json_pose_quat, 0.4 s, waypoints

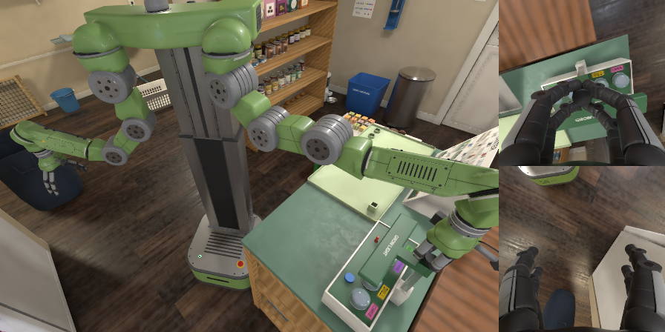R 189 -583 145, 0 0 -100, 100 -10 0, 126, tips 18 -74 147, 18 74 147, -18 74 147, -18 -74 147. L 362 738 265, 0 0 -100, 62 -78 0, 0, tips 19 8 145, 18 -8 146, -18 -7 145, -18 8 146. Base. Camera 701 412 853, -69 -21 -69, -22 97 -8
{"right": {"position": [0.189, -0.583, 0.145], "rotation": [0.000, 0.741, 0.671, 0.001], "gripper": 0.126, "thumb": [0.018, -0.074, 0.147], "index": [0.018, 0.074, 0.147], "middle": [-0.018, 0.074, 0.147], "ring": [-0.018, -0.074, 0.147]}, "left": {"position": [0.362, 0.738, 0.265], "rotation": [0.002, -0.944, -0.331, -0.001], "gripper": 0.000, "thumb": [0.019, 0.008, 0.145], "index": [0.018, -0.008, 0.146], "middle": [-0.018, -0.007, 0.145], "ring": [-0.018, 0.008, 0.146]}, "base": [0.000, 0.000, 0.000]}

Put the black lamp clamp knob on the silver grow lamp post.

{"left": {"position": [0.362, 0.738, 0.264], "rotation": [0.002, -0.943, -0.331, 0.000], "gripper": 0.025, "thumb": [0.018, 0.021, 0.147], "index": [0.018, -0.021, 0.147], "middle": [-0.018, -0.021, 0.147], "ring": [-0.018, 0.021, 0.147]}}
